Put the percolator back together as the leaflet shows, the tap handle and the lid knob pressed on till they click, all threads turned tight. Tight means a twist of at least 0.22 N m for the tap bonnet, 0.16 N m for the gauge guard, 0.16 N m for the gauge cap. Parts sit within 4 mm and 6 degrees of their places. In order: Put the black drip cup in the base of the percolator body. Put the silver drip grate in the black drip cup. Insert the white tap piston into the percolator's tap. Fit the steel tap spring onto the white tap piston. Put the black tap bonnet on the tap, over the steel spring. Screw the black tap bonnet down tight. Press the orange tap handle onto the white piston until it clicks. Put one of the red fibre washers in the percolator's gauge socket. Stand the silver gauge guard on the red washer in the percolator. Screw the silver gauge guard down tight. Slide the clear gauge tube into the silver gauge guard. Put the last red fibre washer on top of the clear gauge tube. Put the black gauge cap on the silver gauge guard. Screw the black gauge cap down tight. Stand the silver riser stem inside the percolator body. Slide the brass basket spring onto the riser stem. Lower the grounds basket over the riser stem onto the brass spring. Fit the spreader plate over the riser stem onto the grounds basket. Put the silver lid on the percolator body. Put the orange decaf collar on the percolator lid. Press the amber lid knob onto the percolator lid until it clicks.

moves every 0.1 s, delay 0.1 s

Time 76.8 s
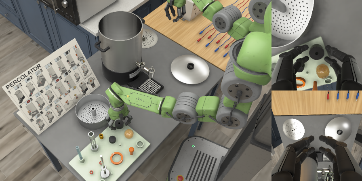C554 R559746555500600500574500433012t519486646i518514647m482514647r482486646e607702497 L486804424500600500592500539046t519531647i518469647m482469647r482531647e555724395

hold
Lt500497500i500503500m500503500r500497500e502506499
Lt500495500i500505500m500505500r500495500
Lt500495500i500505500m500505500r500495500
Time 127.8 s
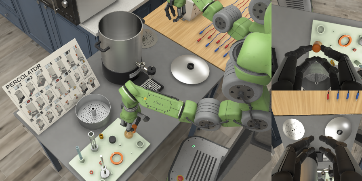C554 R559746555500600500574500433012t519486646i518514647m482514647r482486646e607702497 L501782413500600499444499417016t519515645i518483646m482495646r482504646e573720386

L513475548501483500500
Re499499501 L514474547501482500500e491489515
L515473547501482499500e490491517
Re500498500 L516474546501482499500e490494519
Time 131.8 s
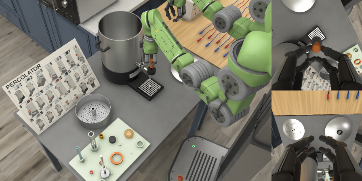C554 R559746555500600500574500433012t519486646i518514647m482514647r482486646e607702497 L523754481500600499514499401016t518515645i518483646m482495646r482504646e563702417

Li499543471
L501499498i499543471
Li499543471
Li499543471
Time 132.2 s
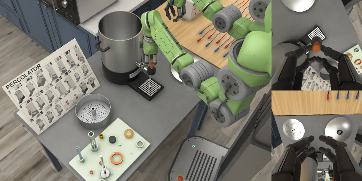C554 R559746555500600500574500433012t519486646i518514647m482514647r482486646e607702497 L522755481500600499514499401016t519515645i518483646m482495646r482504646e563703417

L501502499i499543471
L501505499i499543471
L501507498i499543471
L501508498i499543471
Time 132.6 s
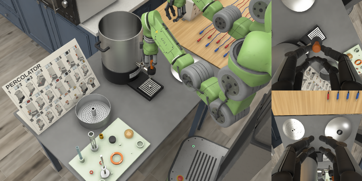C554 R559746555500600500574500433012t519486646i518514647m482514647r482486646e607702497 L522755481500600499514499401016t519515645i518483646m482495646r482504646e563703417

L501510498i499543471
L500511498i499543471
L501511498i499543471
L501512498t500470483i500542474
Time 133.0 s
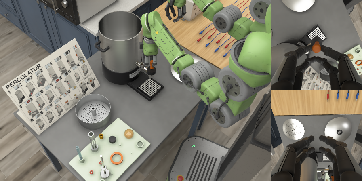C554 R559746555500600500574500433012t519486646i518514647m482514647r482486646e607702497 L522756481500600500514500401016t519515645i518483645m482495646r482504646e563704417

hold
hold
L501502499500500500500
L501503499
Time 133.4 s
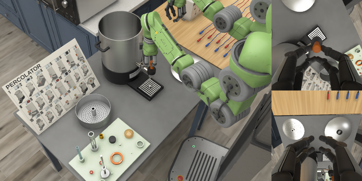C554 R559746555500600500574500433012t519486646i518514647m482514647r482486646e607702498 L522756481501600500514500401016t519515645i518483645m482495646r482504646e563704417

L501502499499499501500
L502499499t500476488i500533482m500534477r500467477
L502498499t500492497i500513496m500513494r500487494
Lt500501500i500500501m500499500r500501500
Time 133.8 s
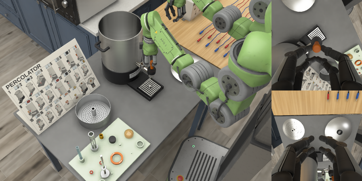C554 R559746555500600500574500433012t519486646i518514647m482514647r482486646e607702497 L522755481500600499514499401017t519516645i518483645m482494646r482504646e563703417

Lt500501500i500499500
Lt500501499i500498499m500499499r500501499
Lt500501499i500498499m500499499r500501499
Lt500505500i500494500m500494500r500506500
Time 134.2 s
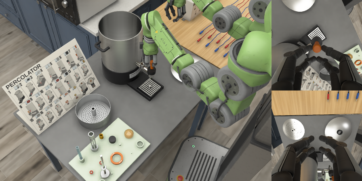C554 R559746555500600500574500433012t519486646i518514647m482514647r482486646e607702497 L523755481500600499514499401022t519519645i518481645m482492646r482506646e564703417

Lt500508501i500492501m500486500r500514501
Lt500506501i500494501m500486500r500516501
Lt500502501i500498501m500490500
Lt500499500i500502500
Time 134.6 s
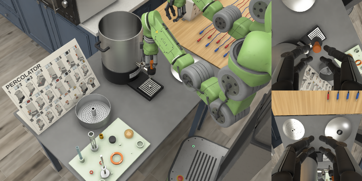C554 R559746555500600500574500433012t519486646i518514647m482514647r482486646e607702497 L523755481500600499514499401036t519526646i518474646m482479646r482520647e564703417

Lt500498500
Li500502500
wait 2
L500491498
L500482498t500499500
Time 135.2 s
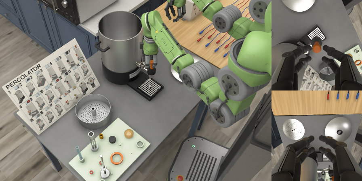C554 R559746555500600500574500433012t519486646i518514647m482514647r482486646e607702497 L523755481500600499514499401032t519524646i518476646m482477646r482523647e564703417

L498479495500499500500t500497500i500505499m500505499r500494499
L494483488500497501500t500499500i500501500m500501500r500499500
L487490477500493501500
L481496466500489502500r500502500
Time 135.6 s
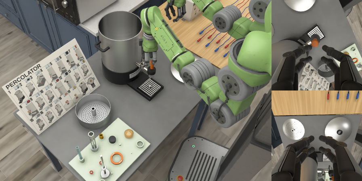C554 R559746555500600500574500433012t519486646i518514647m482514647r482486646e607702497 L521748479499600500517500401027t519522646i518479646m482479646r482521646e563700416

L476501457499484502500
L475505453499482503500m500499500r500501500
L476508453498480503500
L479510455498480503500
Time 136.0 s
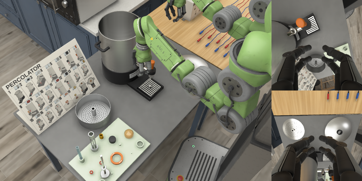C554 R559746555500600500574500433012t519486646i518514647m482514647r482486646e607702497 L511749462496600499539500408029t519523646i518478646m482478646r482522646e564701407

L483511459498480502500
L485512461498480502500
L487512463498479502500
L488513464498479502500
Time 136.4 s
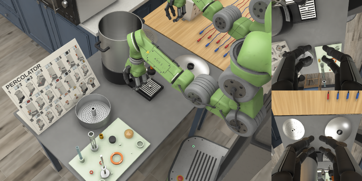C554 R559746555500600500574500433012t519486646i518514647m482514647r482486646e607702497 L504753445494600495564500423029t519523646i518478646m482477646r482523646e565703399

L489513465498480502500
L489513465498480502500
L490512466499480501500
L490512466499480501500
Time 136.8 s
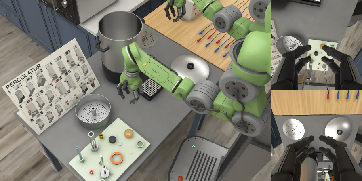C554 R559746555500600500574500433012t519486646i518514647m482514647r482486646e607702497 L499759431494599491583500445029t519523646i518478646m482477646r482523646e567706395

L489512466499480501500
L489512465499480501500
L488512464500480500500
L487511462501480500500
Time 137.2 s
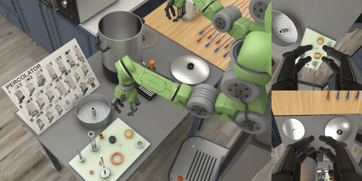C554 R559746555500600500574500433012t519486646i518514647m482514647r482486646e607702497 L494764417497599489596500470029t519523646i518478646m482477646r482523646e566707391

L485512461501479500500
L483512460501479501500
L479513458501480501500
L476516456502481501500
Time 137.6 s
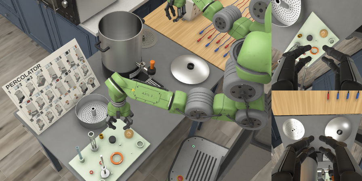C554 R559746555500600500574500433012t519486646i518514647m482514647r482486646e607702497 L488769401500600491600500500029t519523646i518478646m482477646r482523646e563708388

L472519456503482501500
L469522456503484501500
L465525459503487502500
L464528463502491502500
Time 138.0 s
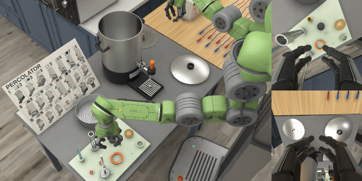C554 R559746555500600500574500433012t519486646i518514647m482514647r482486646e607702497 L476778383502600495597499524029t519523646i518478646m482477646r482523646e553710384

L464530468502495502500
L465532473502498502500
L469532479502500503500
L476529485
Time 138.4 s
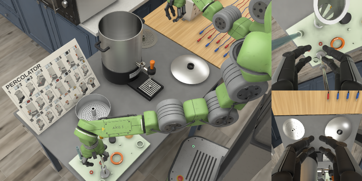C554 R559746555500600500574500433012t519486646i518514647m482514647r482486646e607702497 L461791371502600499595498531029t519523646i518478646m482477646r482523646e537711378

L485525491
L492519496
L497511499
hold
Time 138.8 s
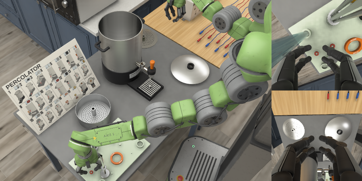C554 R559746555500600500574500433012t519486646i518514647m482514647r482486646e608702497 L455801367501600500595499531029t519523646i518478646m482477646r482523646e527711375

hold
hold
hold
hold
L501500501
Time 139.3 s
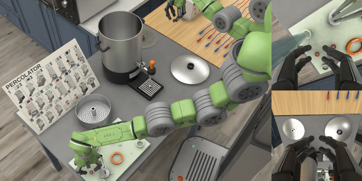C554 R559746555500600500574500433012t519486646i518514647m482514647r482486646e607702497 L455801367500600499595500531029t519523646i518478646m482477646r482523646e527711375

hold
L502499501
Le503515500
hold
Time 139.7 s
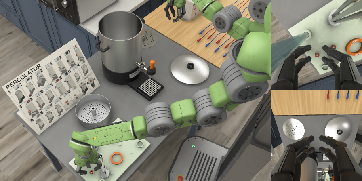C554 R559746555500600500574500433012t519486646i518514647m482514647r482486646e607702497 L455801367500600499595500531029t519523646i518478646m482477646r482523646e527711375

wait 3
Le501511500
Le501511500
Le501511500
Le501511500
L501499500
hold
L501502500501500500500
L502507500
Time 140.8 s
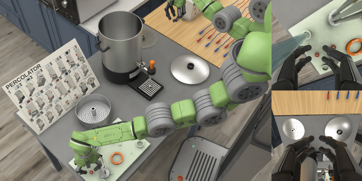C554 R559746555500600500574500433012t519486646i518514647m482514647r482486646e607702497 L455801367500600500595500530029t519523646i518478646m482477646r482523646e527712375

L502511500
L502511500
L501507500
hold
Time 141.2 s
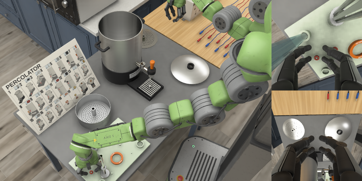C554 R559746555500600500574500433012t519486646i518514647m482514647r482486646e607702497 L455806368500600500595500530029t519523646i518478646m482477646r482523646e526713375

hold
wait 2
Lt500498500i500502500m500502500r500497500
Lt500496500i500504500m500504500r500495500
Li500504500m500504500
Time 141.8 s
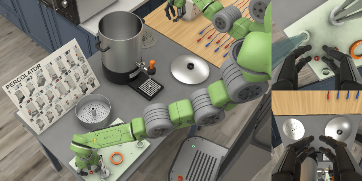C554 R559746555500600500574500433012t519486646i518514647m482514647r482486646e607702497 L455806368500600500595500531027t519522646i518479646m482478646r482521647e526713375

Lt500496500i500504500m500504500r500495500
Lt500496500i500504500m500504500r500495500
Lt500496500i500504500m500504500r500495500
Lt500496500i500504500m500504500r500495500
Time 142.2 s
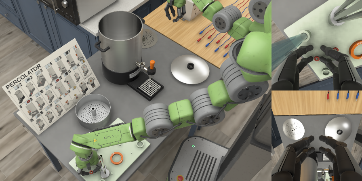C554 R559746555500600500574500433012t519486646i518514647m482514647r482486646e607702497 L455806368500600500595500531017t519516646i518483646m482483646r482515647e526713375

Lt500496500i500504500m500504500r500495500
Lt500496500i500504500m500505500r500500499
Lt500496500i500504500m500499500r500500499
Lt500496500i500504500
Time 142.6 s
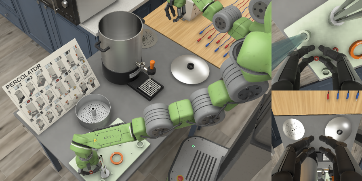C554 R559746555500600500574500433012t519486646i518514647m482514647r482486646e607702497 L455806368500600500595500531007t519511646i518488646m482486647r482514647e526713375

Lt500496500i500505500
Lt500496500i500505500
Lt500496500i500505500
Lt500499499i500503498m500505498r500496498
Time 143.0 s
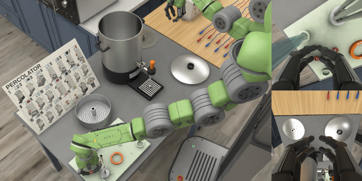C554 R559746555500600500574500433012t519486646i518514647m482514647r482486646e607702497 L455806368500600500595500531000t519507646i518493647m482484647r482515647e526713375

Lt500496497i500508495m500510496r500491496
Lt500499499i500503498m500505499r500495499
Lm500504499r500496499
hold
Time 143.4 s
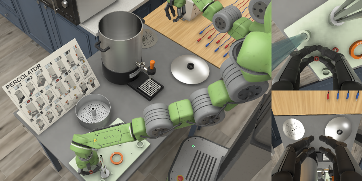C554 R559746555500600500574500433012t519486646i518514647m482514647r482486646e607702497 L455806368500600500595500531000t519507646i518494646m482486646r482514646e526713375

hold
L502490500e506509501
L503479501e511508502
L507471504e515505503
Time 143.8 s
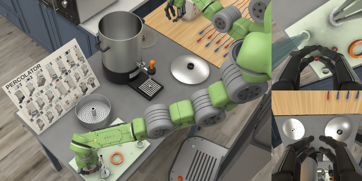C554 R559746555500600500574500433012t519486646i518514647m482514647r482486646e607702497 L455804368500600500595500531000t519507646i518493646m482486646r482514646e527714375

L512466507
L519466511500501499500
L524464516500503499500
L530463522500507499500
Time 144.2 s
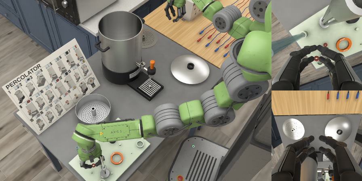C554 R559746555500600500574500433012t519486646i518514647m482514647r482486646e608702497 L460791371499600500596501530000t519507646i518493646m482486646r482514646e535716377

L534463527501511499500
L535464532501515499500
L534466535500519499500
L531469538500522498500
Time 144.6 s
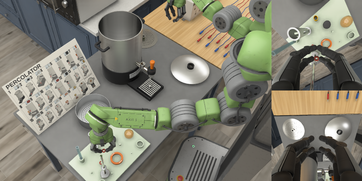C554 R559746555500600500574500433012t519486646i518514647m482514647r482486646e607702497 L473776382499600500599501513000t519507646i518493646m482486646r482514646e549716381

L528471542500525498500
L524473546500529498500
L520476549500532499500
L516478551501534499500
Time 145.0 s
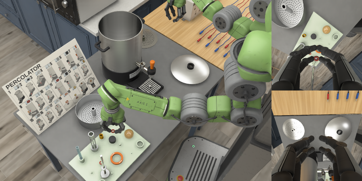C554 R559746555500600500574500433012t519486646i518514647m482514647r482486646e607702497 L483764400499600500597501476000t519507646i518493646m482486646r482514646e559713386

L514479553501536498500
L511480553500537498500
L510482553500537499500
L510483553501537500500
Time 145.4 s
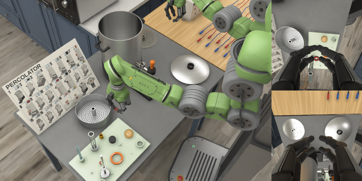C554 R559746555500600500574500433012t519486646i518514647m482514647r482486646e607702497 L488756421500600499574499432000t519507646i518493646m482486646r482514646e559709392

L510483553501537500500
L510483552501537499500e488494525
L511484552501537499500
L513487552501537500500
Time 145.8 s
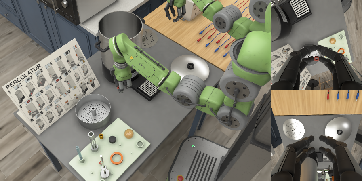C554 R559746555500600501574500433012t519486646i518514647m482514647r482486646e607702497 L492749443500600500529499404000t519507646i518493646m482486646r482514646e555706401

L515489552501536500500
L519495552500536500500
L522500551500535500500
L527509548501533500500
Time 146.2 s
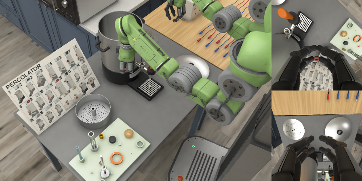C554 R559746555500600500574500433012t519486646i518514647m482514647r482486646e607702497 L498746465500600499478499402000t519507646i518493646m482486646r482514646e552704412

L531517543502530500500
L534524536501525500500
L533527531501520500500
L529527523501513500500
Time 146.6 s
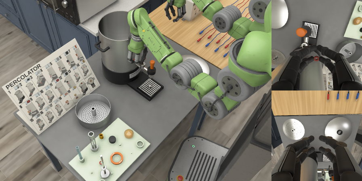C554 R559746555500600500574500433012t519486646i518514647m482514647r482486646e607702497 L511754483500600499441499419000t519507646i518493646m482486646r482514646e555707422

L523524516501507500500
L515520508501503500500
L508515503
L503508500
